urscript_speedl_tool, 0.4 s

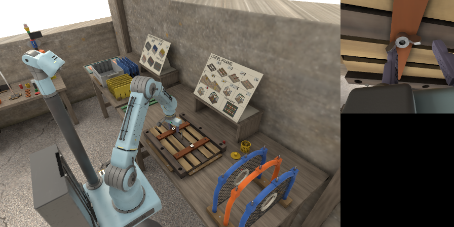R -64 883 1029, -1 100 0, 81 1 -58, 49. Base. Camera 950, -5 60 80, 100 8 0

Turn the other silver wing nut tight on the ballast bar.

speedl(in_tool([0.028, -0.014, 0.001, -0.01, 0.00, 0.09]), a=5)
rq_move(136)
set_base([0.000, 0.000, 0.000])
